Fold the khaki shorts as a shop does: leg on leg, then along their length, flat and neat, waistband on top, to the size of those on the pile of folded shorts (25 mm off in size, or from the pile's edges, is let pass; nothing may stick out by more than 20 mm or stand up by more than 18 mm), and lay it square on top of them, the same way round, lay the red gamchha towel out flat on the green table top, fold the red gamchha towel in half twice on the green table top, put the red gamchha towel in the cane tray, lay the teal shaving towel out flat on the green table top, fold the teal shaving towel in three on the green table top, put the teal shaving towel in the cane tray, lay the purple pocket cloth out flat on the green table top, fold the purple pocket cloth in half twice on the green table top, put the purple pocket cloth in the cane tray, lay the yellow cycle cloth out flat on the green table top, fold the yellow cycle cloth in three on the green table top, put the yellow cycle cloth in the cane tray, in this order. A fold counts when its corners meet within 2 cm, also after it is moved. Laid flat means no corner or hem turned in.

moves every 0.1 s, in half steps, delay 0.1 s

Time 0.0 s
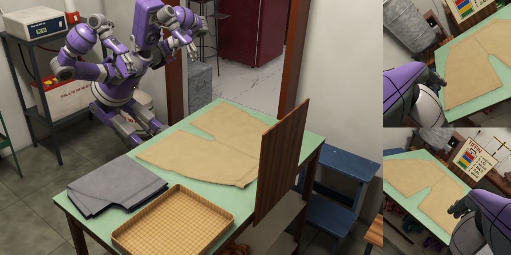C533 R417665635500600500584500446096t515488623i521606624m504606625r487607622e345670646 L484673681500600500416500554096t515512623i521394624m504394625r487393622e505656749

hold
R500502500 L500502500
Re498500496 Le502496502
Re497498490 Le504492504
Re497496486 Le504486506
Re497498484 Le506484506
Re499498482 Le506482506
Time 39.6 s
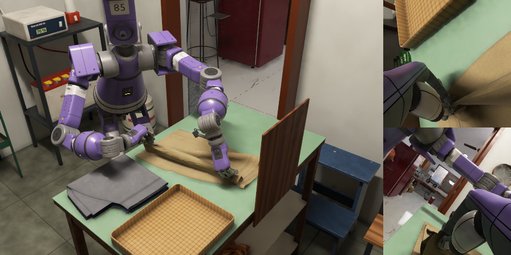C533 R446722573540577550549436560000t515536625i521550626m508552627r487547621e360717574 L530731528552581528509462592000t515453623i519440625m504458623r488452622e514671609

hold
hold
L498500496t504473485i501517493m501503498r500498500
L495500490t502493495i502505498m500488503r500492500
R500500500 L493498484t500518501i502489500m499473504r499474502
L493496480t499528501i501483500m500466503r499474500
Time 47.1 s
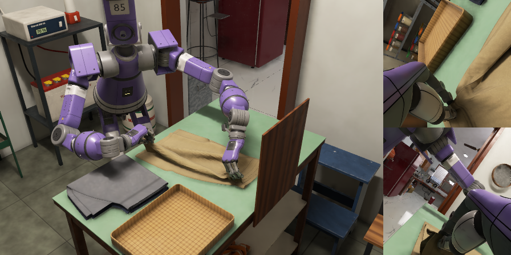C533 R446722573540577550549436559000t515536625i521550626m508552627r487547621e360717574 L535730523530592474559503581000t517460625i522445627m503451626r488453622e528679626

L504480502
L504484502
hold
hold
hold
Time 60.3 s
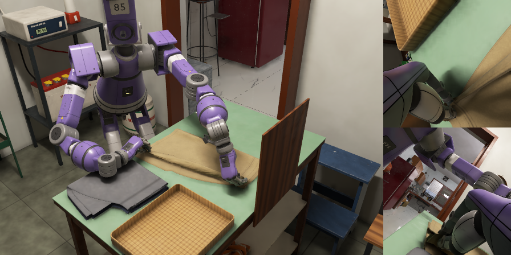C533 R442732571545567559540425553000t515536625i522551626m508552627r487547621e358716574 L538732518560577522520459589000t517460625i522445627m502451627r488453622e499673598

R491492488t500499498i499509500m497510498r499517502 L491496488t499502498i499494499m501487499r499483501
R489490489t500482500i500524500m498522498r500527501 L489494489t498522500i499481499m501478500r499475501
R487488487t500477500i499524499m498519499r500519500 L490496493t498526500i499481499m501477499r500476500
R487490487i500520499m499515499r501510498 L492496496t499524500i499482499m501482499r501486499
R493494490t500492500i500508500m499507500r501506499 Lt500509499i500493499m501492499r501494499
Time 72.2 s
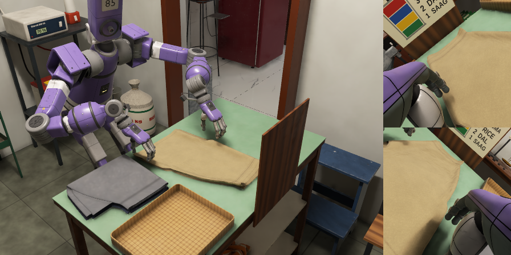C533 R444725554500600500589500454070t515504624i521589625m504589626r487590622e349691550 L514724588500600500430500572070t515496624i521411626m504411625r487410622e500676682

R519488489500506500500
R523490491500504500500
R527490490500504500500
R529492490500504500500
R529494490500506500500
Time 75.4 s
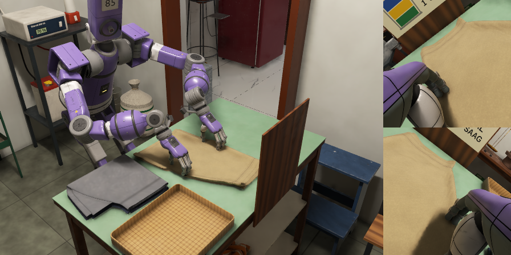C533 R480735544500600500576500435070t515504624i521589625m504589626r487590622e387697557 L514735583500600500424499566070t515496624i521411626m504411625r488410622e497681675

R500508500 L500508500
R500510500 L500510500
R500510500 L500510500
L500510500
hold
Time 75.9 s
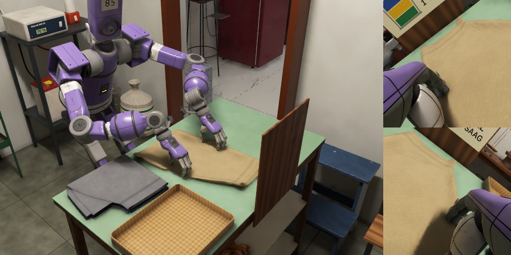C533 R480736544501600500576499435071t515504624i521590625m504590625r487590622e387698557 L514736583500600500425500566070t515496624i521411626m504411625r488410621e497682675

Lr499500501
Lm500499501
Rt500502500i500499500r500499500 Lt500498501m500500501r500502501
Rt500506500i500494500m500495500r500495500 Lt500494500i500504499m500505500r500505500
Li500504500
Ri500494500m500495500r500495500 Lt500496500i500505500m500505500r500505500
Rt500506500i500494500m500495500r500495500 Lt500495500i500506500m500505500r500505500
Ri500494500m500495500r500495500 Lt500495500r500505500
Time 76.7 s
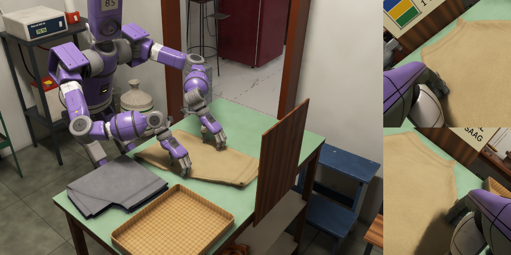C533 R481736544501600500576499435063t514506624i521585625m504585625r487583622e387698557 L514736583500600500425500566063t515492624i521415625m504415625r488416621e497682675

Rt501506500m500495500r500495500 Li500505500m500505500r500505500
Rt501506500i500495500m500495500r500495500 Lt500495500i500505500m500505500r500505500
Rt501506500i500495500m500495500r500495500 Lt500495500i500505500r500505500
Rt500506500i500495500m500495500r500495500 Li500505500m500505500r500505500
Rt500506500i500495500m500495500r500495500 Lt500495500i500505500m500505500r500505500
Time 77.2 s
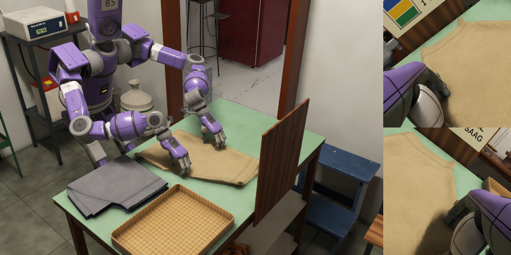C533 R481736544501600500576499435054t515510624i521579625m504578626r487576622e387698557 L514736583500600500425500566053t515488624i521420625m504420625r488422622e497682675

Rt500506500i500495500m500494500r500495500 Lr500505500
Ri500495500m500494500r500495500 Lt500495500i501505500m500504500r500505500
Rt500506500i500495500m500494499r500495500 Lt500495500m500504500r500505500
Ri500495500m500494499r500495500 Li500505500m500504500r500505500
Rt500506500i500495500m500494500r500495500 Lt500495500i500505500m500504500r500505500
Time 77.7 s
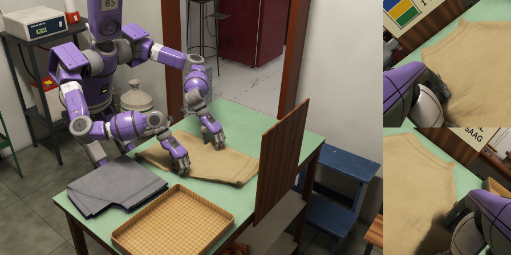C533 R481736544501600500576499435044t515513624i521573625m504571625r487568622e387698557 L514736583500600500424500566045t514485624i521424625m504426625r488429622e497682675

Rt500506500i500495500r500495500 Lt501495500i500505500m500504500r500505500
Rt500506500i500495500m500495500r500495500 Lt501494500i500505500m500504500r500505500
Rt500506500i500495500m500494500r500495500 Li500505500m500504500r500505500
Rt500506500i500494500m500494500r500495500 Lt500494500i500505500m500504500r500505500
Rt501507500i500494500m500494500r500495500 Lt500494500i500506500m500504501r500505500
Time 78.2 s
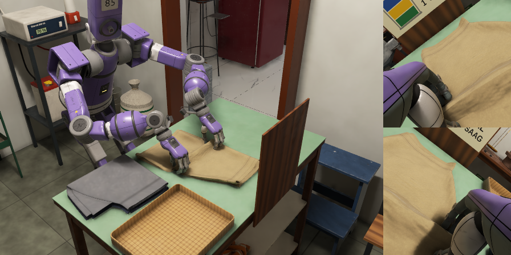C533 R481736544501600500576499435033t514517624i521567626m504564626r487560622e387698557 L514736583500600500424500566037t515481625i521429626m504430625r488437622e497682675

Rt501507500i500494500m500494500r500495500 Lt500494500i500506500m500504501r500505500
Rt500507500i500494500m500494500r500495500 Lt500493500i500506500m500505500r500505500
Rt500507500i500493500m500494500r500495500 Lt500493500i500507500m500506500r500505500
Rt500508499i500493499m500493499r500495500 Lt500492500i500507500m500506500r500506500
Rt500509499i500493499m500493499r500494500 Lt500492499i500507499m500505500r500506500
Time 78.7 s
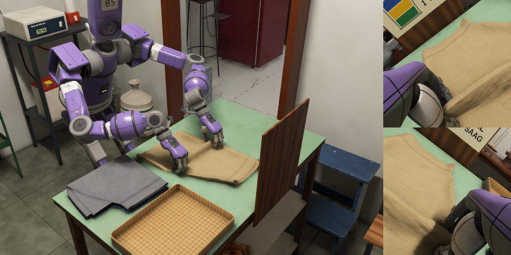C533 R481736544501600500576499435019t515523625i521559626m504556626r487553622e387698557 L514736583500600500424500566024t515475625i521436626m504437626r488444622e497682675

Ri500493499m500493499r500494500 Lt500491499i500508499m500506500r500506500
R498508498500500502500t500507500m500494500 Lt500491499i500508499m500506499r500506499
Rt500502500i500494500m500494500 Lm500506500r500506499
Ri500494499 Lt500498499i500507499m500506499
Ri500493498 Li500507499m500505500
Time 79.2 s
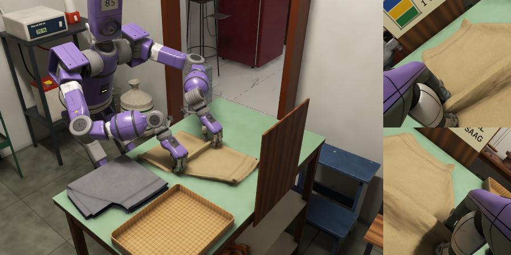C533 R481736544500600500576499435011t515525625i522552626m503549627r487547622e387698557 L514736583500600500425500566013t515471625i521443626m504444626r487451622e497682675

Rt501514497i499494497m501495497 Lm500506500
Rt502528492i498488495m501492495 Li500506499m500505500
Rt504539485i497482491m502489493 Li500506499m500503500
Rt504539483i498481490m502488493 Li500506499m500500499
Rt505539483i498480490 Lt500494499i499502499m500502499
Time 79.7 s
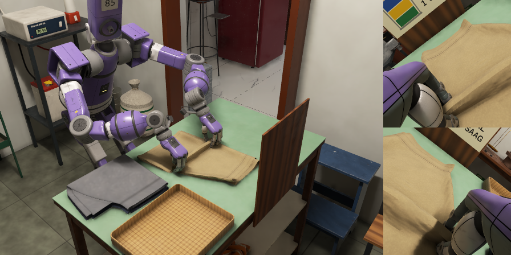C533 R480736544500600500576500435005t515528625i522550625m502548626r487547622e387698557 L514736583500600500425500566010t515473625i522448626m504448626r487453621e497682675

Lt501480495i498509496m500506498
Rt505539483i498480490 Lt503468489i498516493m501510496
R500510498i498479490 Lt504461483i498520490m501512494
Lt505461483i499520490
Rt505540483 Lm501510495
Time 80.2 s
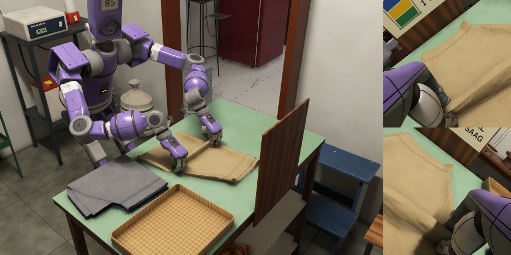C533 R480736544500600500576500435005t515529625i521549625m503548626r487547622e387698557 L514736583500600500425500566004t515469624i520450626m503451625r487453621e497682675

Ri498479490 Lm502511495
Lt505462483i498522489
Lm502512494
Rt505541482i498479489 L502512502500498500500i497523489
hold
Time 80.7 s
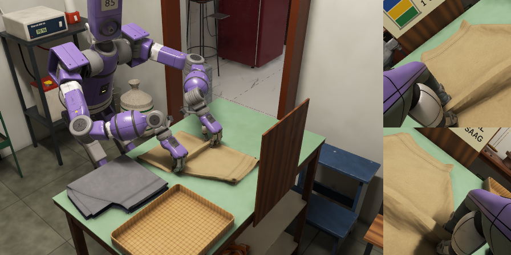C533 R481736544500600500576500435005t514528625i521549625m503548626r487547622e387698557 L514736583500600500424500565004t515469624i521450626m502451625r487453621e497682675

Lm503512494
Lt505461482
Lm502513494
hold
hold
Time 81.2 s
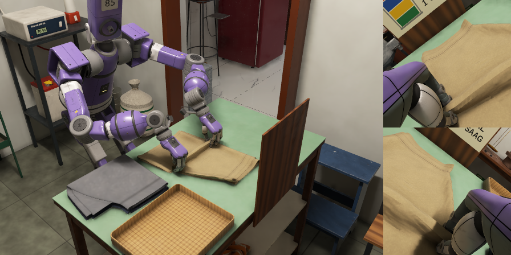C533 R481736544500600500576500435005t514529625i521549625m503548626r487547622e387698557 L514736583500600500424501565004t516469625i522450625m506451626r487453621e497682675

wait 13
R500502498 L500502502500500500500
R498492498500500500500 L500492502
R498476498498500496500e493488490 L500478502498500498500
R498462498496500494500e493482488 L500464502496500496500
R500456500496500496500 L500456502496500496500
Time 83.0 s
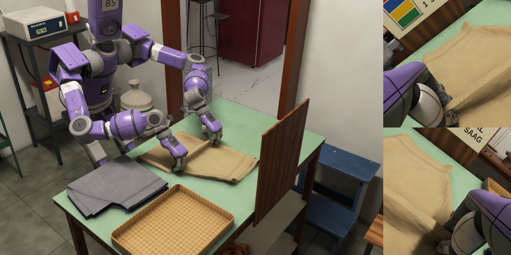C533 R480733544502600499576498435005t514529625i521549625m503549626r487547622e386696556 L514733583502600499424502565004t516469625i522450625m505450626r487452622e498680676

R500456500496500496500 L500456502496500496500
R498456498496500496500 L500458502496500496500e506478506
R498458498496500496500 L500456500496500494500e506476506
R498458498498502496500 L500456500
R498458500498500496500 L500458502498500496500
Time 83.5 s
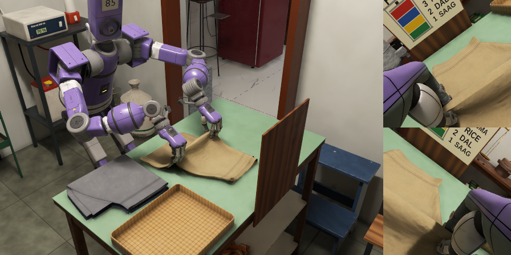C533 R480722543505600495576493435005t515529625i521550625m503549626r487547622e386692554 L514722583506600495425508565004t516469625i522450626m505451626r487452622e499675678

R498464500498500496500 L500466502498500496500
R498476500498500498500 L500474502
R500488500498500498500 L502486502498500498500
R500496498
R500500498
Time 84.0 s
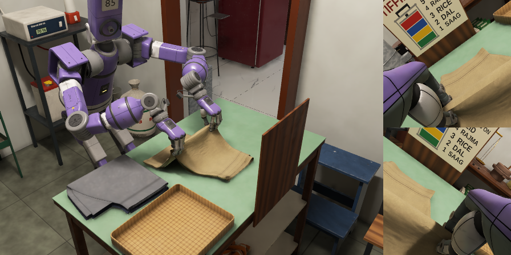C533 R480715544508599493576489435005t515530625i521550625m503549626r487547622e386691553 L514715583508599493425511565004t516469625i522450626m505450626r487452622e500673678

hold
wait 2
R500490498498500498500 L500492500
R502478498498500496500 L502480498498500496500
R504464496496500494500 L504464498494500492500
R504456496494500492500 L506454498492500492500
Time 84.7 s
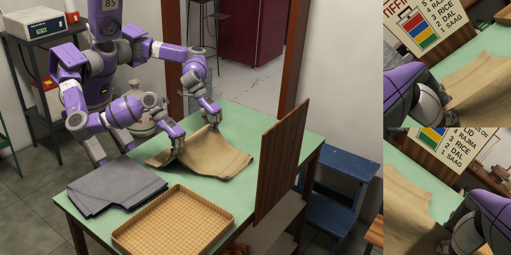C533 R481712543510599492575487435005t515530625i521550625m503549626r487547622e386690553 L515712583510599492425513565004t516469625i522450626m505450626r487452622e500672679

R504450496491500490500 L506448496492500492500e504474506
R504448494491500490500e500478492 L506448496491500490500e502476504
R504448494491500490500 L504450498491500490500
R504448496491500490500 L506448498491500490500
R504452496491500490500 L506450498493500490500
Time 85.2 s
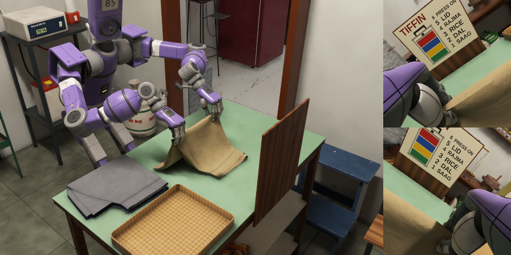C533 R482699542518597485574476437005t515530625i521550626m503549627r487547622e386685552 L516699581518597484427524564004t516468625i522450626m505450627r487452622e500667680

R504450496491500490500 L506448498493500490500
R504448496493500490500 L504448498491500490500
R504446496493500490500 L504448498491500490500
R504448496493500490500 L504450498493500490500e500476500
R502448496491500490500 L504448498493500490500
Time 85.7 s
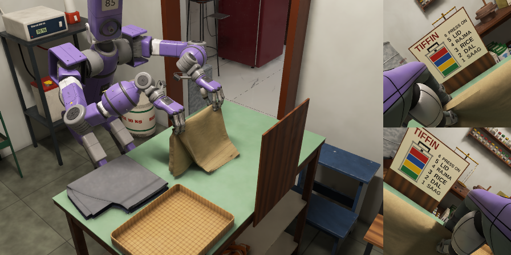C533 R484686541526594478572466439005t515530625i521550626m502550627r487547622e387681551 L518686580526594478429534562004t516468625i522450626m505450627r487452622e501663680

R502448498491500490500 L504448498492500492500
R502450498492500492500 L504448498492500492500
R504448498494500492500 L504448498491500490500
R502450496493500490500e506476496 L502450498493500490500
R502458498494500492500e500480494 L502458500494500492500e500482502
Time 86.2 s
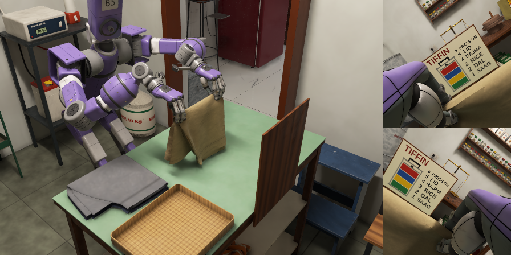C533 R485672540532590472569457441005t515531625i521551626m502550627r487547622e389676550 L519672579533590471432543559004t516468625i522450626m505450627r487452622e501658680

R500470498496500494500 L502470500
R500482500 L502482502
hold
hold
hold
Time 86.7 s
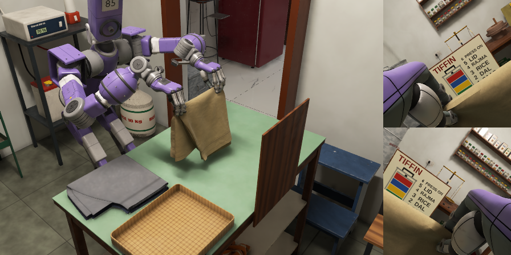C533 R485667539535588470567453442005t515531625i521551626m502550627r487547622e389674550 L519667579535589470433546558003t516468625i522450626m505450627r487452622e500656680

hold
hold
hold
hold
hold
